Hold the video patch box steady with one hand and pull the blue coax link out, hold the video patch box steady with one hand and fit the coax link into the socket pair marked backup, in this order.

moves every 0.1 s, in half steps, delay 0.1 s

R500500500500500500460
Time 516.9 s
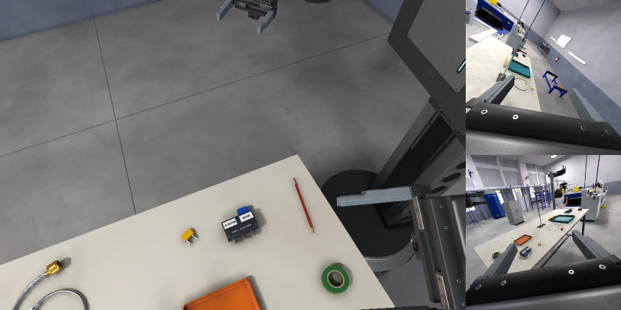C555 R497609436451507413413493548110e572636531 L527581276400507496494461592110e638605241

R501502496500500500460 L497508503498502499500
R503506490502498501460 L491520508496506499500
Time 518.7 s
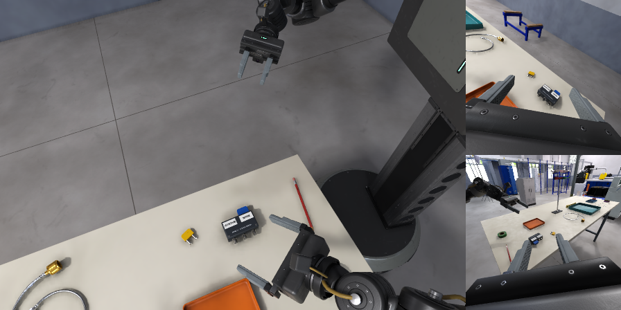C555 R505629402469524408406480526050e556644510 L502648303429545555559496580110e612633256

R509524463508492502500 L484558525482528491500
R509522463508492500500 L486556525482530489500
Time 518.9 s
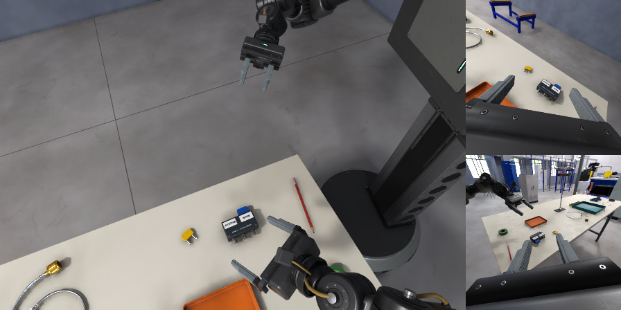C555 R506632398472526408405478523050e554645507 L501654306437551559567498574110e605633258

R507522462508492500500 L489552524481530488500
R506522464510492503500 L489548524482530489500
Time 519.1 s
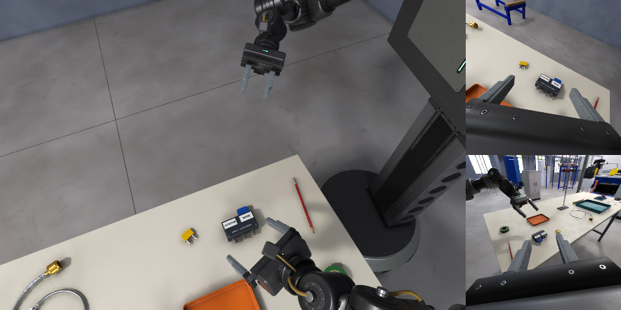C555 R506634394475529408404478519050e552645504 L499660308446557562575500566110e598631260

R508522465510492503500 L491544524482528489500
R508520465508492502500 L493540523482528489500e435458523
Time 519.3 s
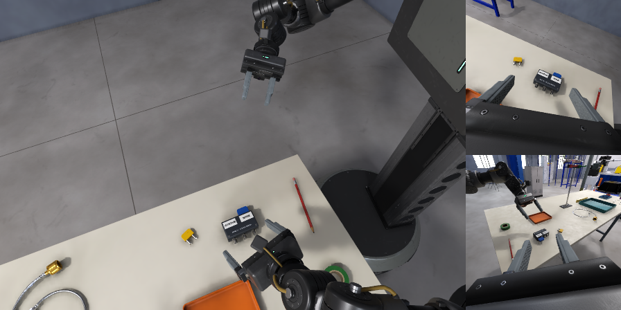C555 R507637390477532408404476516050e550645501 L498666311456563564582500557110e591628262

R509518469506492502500 L495534517482526491500e439450518
R508516473508492502500 L496528513484524491500e444454521
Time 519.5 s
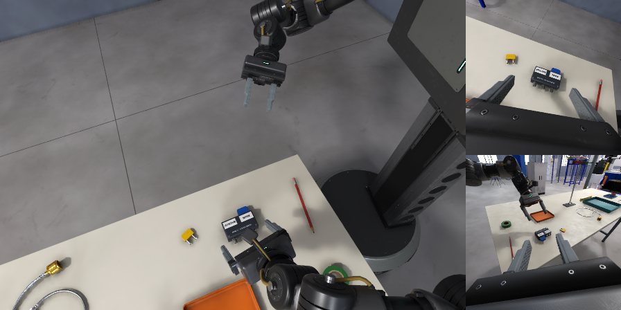C555 R508639386480534408404475512050e548645497 L497670313465569563588501548110e584624265

R505514476506494502500 L498522514490516493500e459470519
R504514478506496502500 L497516512495508496500e480486513
